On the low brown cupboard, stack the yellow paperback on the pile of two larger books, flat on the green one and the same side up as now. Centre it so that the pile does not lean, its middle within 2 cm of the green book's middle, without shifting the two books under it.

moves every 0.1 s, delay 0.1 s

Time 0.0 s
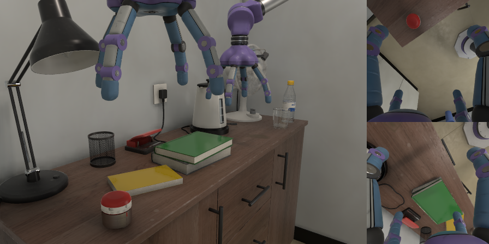C513 R549537504500600500456500410196t500390679i609500679m500609679r391500679 L487511369500600500544500590195t500610679i610500679m500390679r390500679

hold
R495501498498500502500
R486502495493499506500
R477503493489499510500
R470504491485499513500
R466505490483499516500
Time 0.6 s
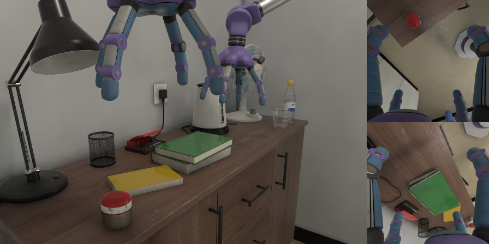C513 R541538502490599489458486410196t500390679i609500679m500609679r391500679 L487511369500600500544500590195t500610679i610500679m500390679r390500679

R465505489483500518500
R468505489484501519500
R471504489484502520500
R474503490485504521500
R478502490487506522500
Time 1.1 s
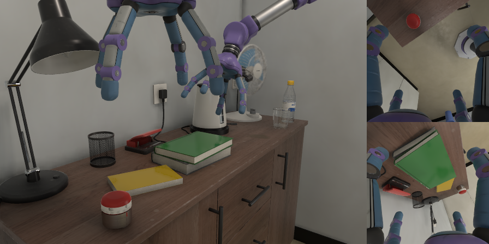C513 R524539495460584462468449420196t500390679i609500679m500610679r391500679 L487511369500600500544500590195t500610679i610500679m500390679r390500679

R481502489488508523500
R485501488489509523500
R487501488490510522500
R488500486491511521500
R489500485492512520500
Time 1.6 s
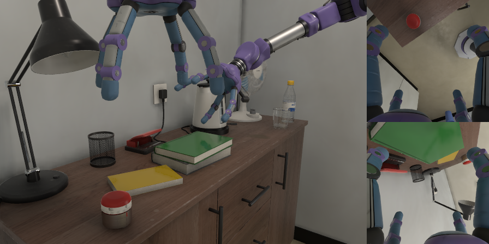C513 R514539489427554458483426436196t500390679i609500679m500609679r391500679 L487511369500600500544500590195t500610679i610500679m500390679r390500679

R491499485493513518500
R494499485494513515500
R494499485495514513500
R496498485496514509500
R496498485496513506500
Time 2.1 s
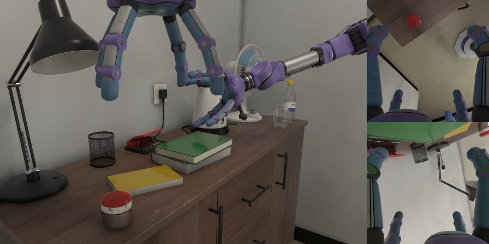C513 R509537482408527473491416447196t500390679i610500679m500609679r391500679 L487511369500600500544500590195t500610679i610500679m500390679r390500679

R495498485497513502500
R494500483498513498500
R493500481499512495500
R490500480500511492500
R488501478500509489500
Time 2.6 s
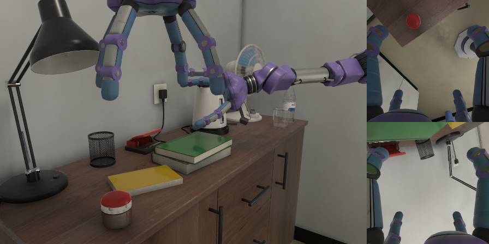C513 R507537476404527491480414452196t500390679i609500679m500610679r391500679 L487511369500600500544500590195t500610679i610500679m500390679r390500679

R486502477500507487500
R484504478500506485500
R483505478500505484500
R482506477500503482500
R480507475501502480500
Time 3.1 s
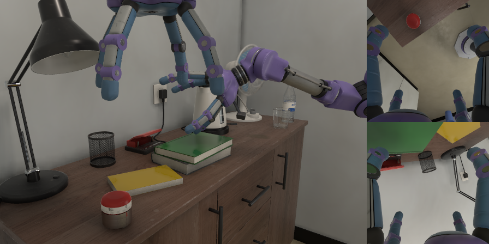C513 R499539465413549503455422456196t500390679i609500679m500610679r391500679 L487511369500600500544500590195t500610679i610500679m500390679r390500679

R477509473501501478500
R476511470500501476500
R476513469500500475500
R477513468500499475500
R480514469500499476500
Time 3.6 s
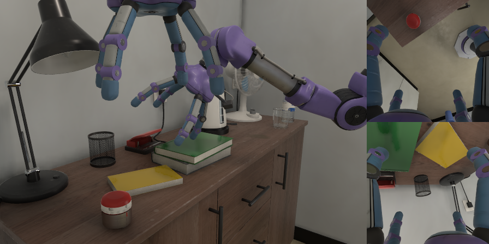C513 R487546448442581503426449456196t500390679i610500679m500610679r391500679 L487511369500600500544500590195t500610679i610500679m500390679r390500679

R483513472500499477500
R485512474500499480500
R486511476500499483500
R488511478500499485500
R489509480500499487500
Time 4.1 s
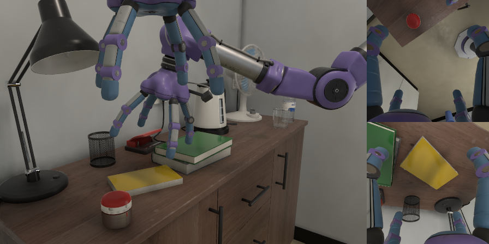C513 R480553433476597501414479454196t500390679i610500679m500610679r391500679 L487511369500600500544500590195t500610679i610500679m500390679r390500679

R492508482500499489500
R495507484500499491500
R497506487500499493500
R498504490499499495500
R499503493499500496500
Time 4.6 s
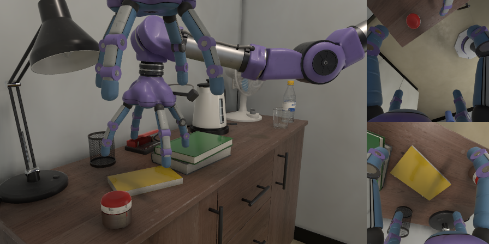C513 R477557425494600500412495453196t500390679i610500679m500610679r391500679 L487511369500600500544500590195t500610679i610500679m500390679r390500679

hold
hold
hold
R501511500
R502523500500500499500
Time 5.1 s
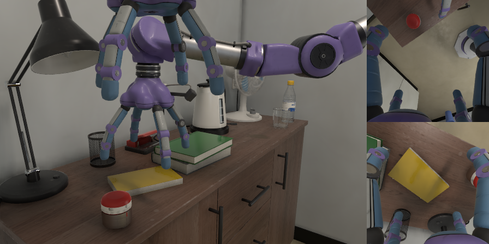C513 R477558424496600500412497453196t500390679i610500679m500610679r391500679 L487511369500600500544500590195t500610679i610500679m500390679r390500679

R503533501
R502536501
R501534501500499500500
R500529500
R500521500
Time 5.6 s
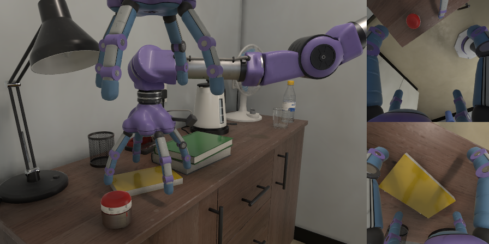C513 R478574424498600499412498452196t500390679i609500679m500610679r391500679 L487511369500600500544500590195t500610679i610500679m500390679r390500679

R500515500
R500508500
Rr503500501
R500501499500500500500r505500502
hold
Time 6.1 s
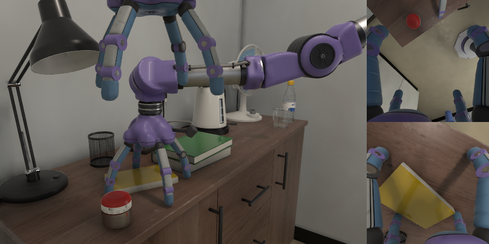C513 R478581424498600500412498452196t500390679i609500679m500610679r386500677 L487511369500600500544500590195t500610679i610500679m500390679r390500679

Rr506500503
R499500501500501500500r507500503
R496500504500502500500r508500503
R494499505499502501500r508500503
R494499506499502501500
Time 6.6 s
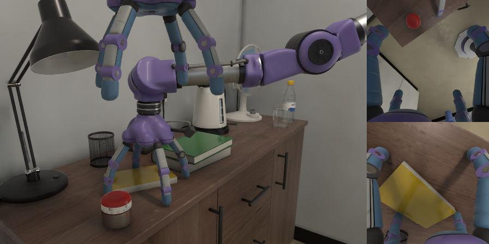C513 R477580425497600501411498454196t500390679i609500679m500610679r389500679 L487511369500600500544500590195t500610679i610500679m500390679r390500679

R496499504r506500502
hold
R499500501
Rr501500500
hold
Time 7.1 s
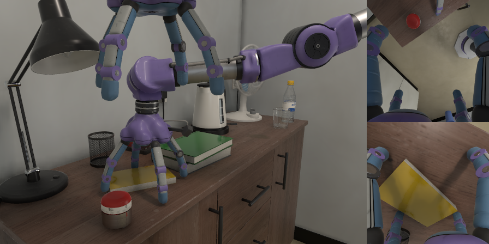C513 R475580426496600500411497455196t500390679i609500679m500610679r394500680 L487511369500600500544500590195t500610679i610500679m500390679r390500679

Rt500506500i494500500m500494500r504500499
Rt500512500i488500500m500488500r497500499
R500501500t500512500i489500500m500488500
Rt500509499i489500499m500503500
Rt500506500i489500500
Rt500495500i489500500
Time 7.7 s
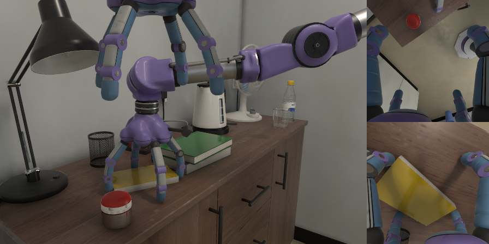C513 R475580426496600500411497455178t500404679i596500679m500601679r391500679 L487511369500600500544500590195t500610679i610500679m500390679r390500679

Rt500491500i488500500
Ri488500500
Ri488500500
Ri488500500
Ri488500500
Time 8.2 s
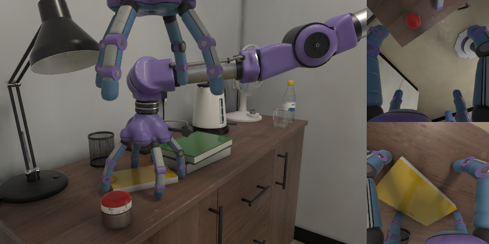C513 R475580426496600500411497455192t500397679i578500679m500608679r391500679 L487511369500600500544500590195t500610679i610500679m500390679r390500679

Rt500509502i493500500m500490503r509500503
Rt500524503i477500496m500468506r531500506
Rt500511500i497500500m500491500r509500499
Rt500504499i498500500m499503498r496500498
Rt500513501i486500497m496482503r515499503
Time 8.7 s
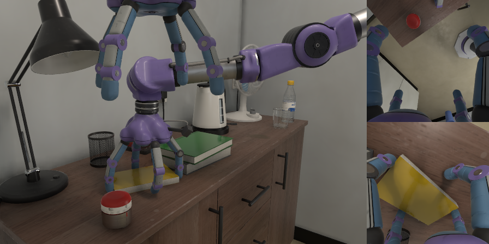C513 R475580427496600500411497455173t500405680i557500677m503598681r401500681 L487511369500600500544500590195t500610679i610500679m500390679r390500679

Rt500526501i465500489m498458503r539499505
Rt500533500i460500484m499445501r552500502
Rt500534500i475500490m495448501r548500502
Rt500535500i492500498m489449500r544498501
Ri495500499m488449500
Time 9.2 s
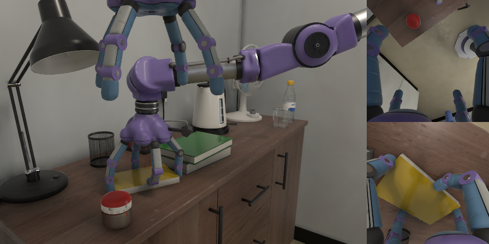C513 R475580427496600500411497455171t500406679i529500668m507597681r405501682 L487511369500600500544500590195t500610679i610500679m500390679r390500679

Rm487449500r543497501
hold
Rm486449500
hold
Rm485449500r543496501
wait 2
R500498500t501535500m484449500
R500491500
R500480500
R499466500
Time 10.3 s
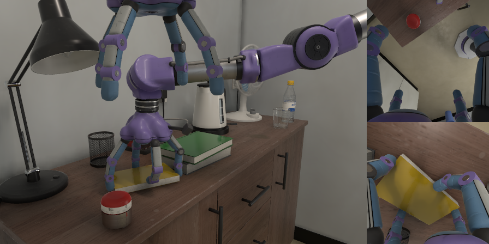C513 R475578426497600500411497455171t500407679i527501669m504597681r404500682 L487511369500600500544500590195t500610679i610500679m500390679r390500679

R500456501t501535500m484448499
R505450506500497500500
R513451514500494500500
R524466526500491499500
R532482535500489499500
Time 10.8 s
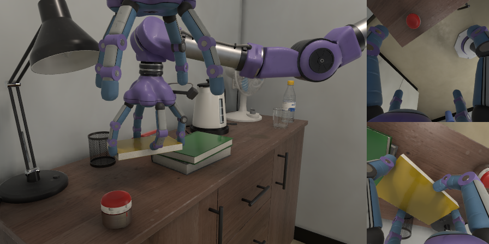C513 R479555430495600500413496450171t500407679i527501668m502597681r404499682 L487511369500600500544500590195t500610679i610500679m500390679r390500679

R537494541500488499500t501535501i497498500m484448500r545498502
R539498543500487499500
R540500544500487499500
R540501545501487500500
R540501544501488502500
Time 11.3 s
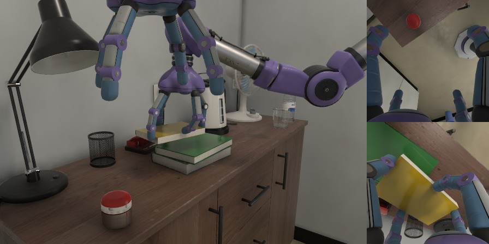C513 R499552452494600499427495432171t500407679i526501669m501598681r403499682 L487511369500600500544500590195t500610679i610500679m500390679r390500679

R539502543501489502500
R534504538501490500500t501535500m484448499r546500501
R527507532500492498500
R517511522499495496500
R509513513499497495500
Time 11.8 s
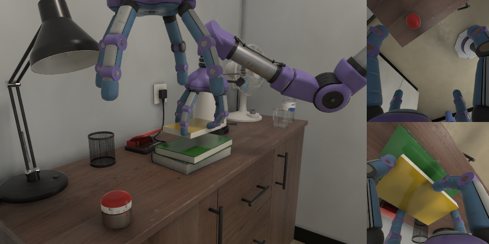C513 R516555471493600499440495420171t500407679i526501669m500598681r403499682 L487511369500600500544500590195t500610679i610500679m500390679r390500679

R504509505
R501503502
Rt501535500i499497499r546501501
hold
R500499500
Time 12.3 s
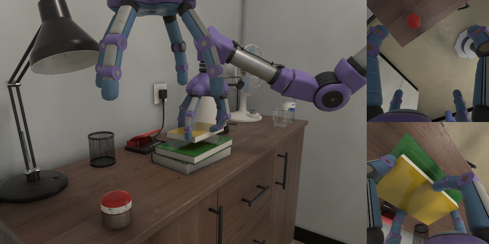C513 R518558473497600498442497419171t500407679i526501669m500598681r403499682 L487511369500600500544500590195t500610679i610500679m500390679r390500679

R500502499
R499508497500501500500
R499513496500502500500
R499513497500502501500
R500510498
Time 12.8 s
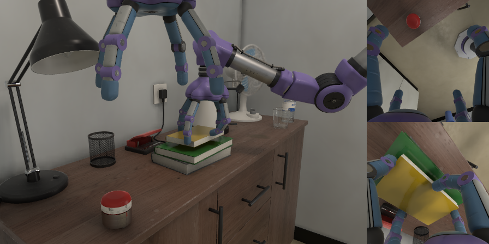C513 R518562472497600498440497420171t500407679i526499668m501598681r403499682 L487511369500600500544500590195t500610679i610500679m500390679r390500679

R500507499500501500500t501535500i499500500m483447499r546502501
R500505499
hold
hold
hold
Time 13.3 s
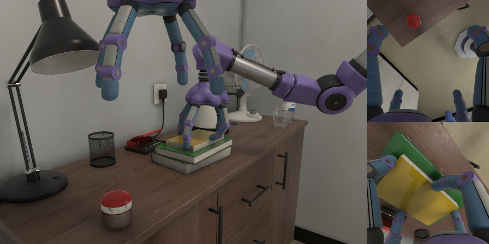C513 R517565472497600498439497421171t500407679i526499669m500598681r403499682 L487511369500600500544500590195t500610679i610500679m500390679r390500679

Rt501529502i499501500m490455501r537501503
Rt500511502i499500500m496484503r514500503
Rt500499500i501500500m500501500r499500500
Rt500497499i503500500m499503500r497500500
Rt500496500i505500501m499504501
R500498501t500489499i532500507m499507499r495500499
R500492500t500484500i556501510m500506499r493500499
R500484500500500501500t500490500i565501508m500505498r493501498
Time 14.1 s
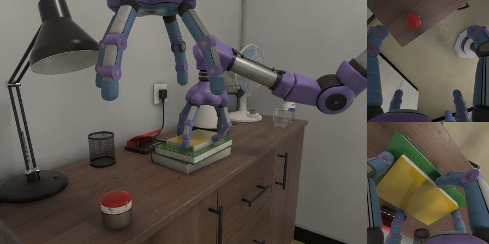C513 R517565472497600498439497421184t500400679i535499671m500604681r398499681 L487511369500600500544500590195t500610679i610500679m500390679r390500679

R501473500501500505500t500495500i548501504
R502464500502500508500i531500499m500502499r498500499
R502459500502500508500
R501459500502500507500t500501500r499500499
R500464500502500506500i502500499
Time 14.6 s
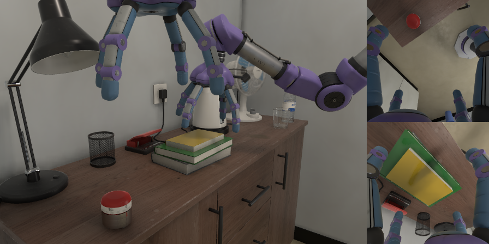C513 R518547472486599501440492421196t500389679i608500679m500609679r391500680 L487511369500600500544500590195t500610679i610500679m500390679r390500679

R501473499501500505500
R500486500
R500495501
hold
hold
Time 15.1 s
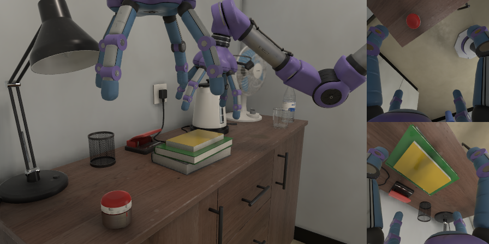C513 R518537472480598503440490421196t500390679i609500679m500609679r391500679 L487511369500600500544500590195t500610679i610500679m500390679r390500679

hold
hold
hold
hold
hold
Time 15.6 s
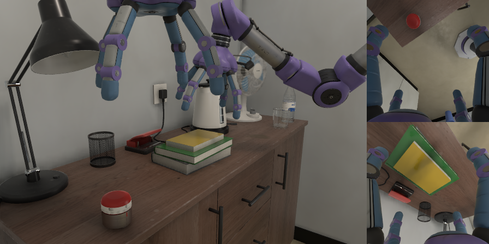C513 R518538472480598503440490421196t500390679i609500679m500609679r391500679 L487511369500600500544500590195t500610679i610500679m500390679r390500679

hold
hold
hold
hold
hold
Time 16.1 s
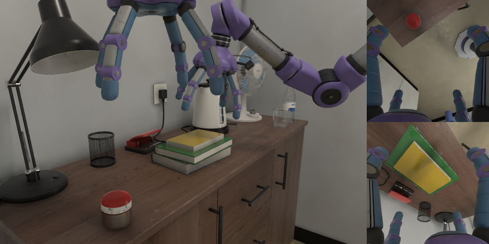C513 R518538472480598503440490421196t500390679i609500679m500609679r391500679 L487511369500600500544500590195t500610679i610500679m500390679r390500679

done
